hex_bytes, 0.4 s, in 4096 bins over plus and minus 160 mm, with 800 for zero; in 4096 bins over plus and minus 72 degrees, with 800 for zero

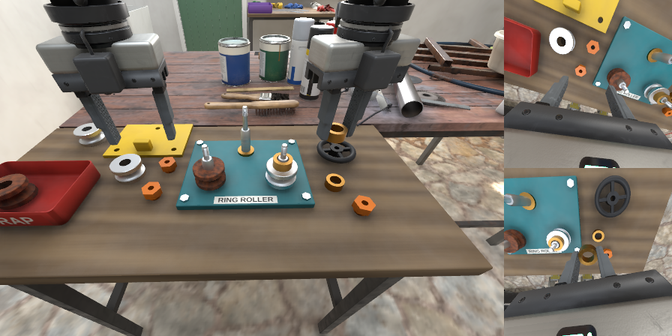R 129 172 271, 0 100 0, 98 0 22, 31. L -164 171 260, 0 100 0, 99 0 15, 71. Base. Head 0 43. Camera 1100, 0 68 73, 100 0 0

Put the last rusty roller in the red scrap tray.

800800800800800800FFF7CDBD28928068008C25B9800800800800800
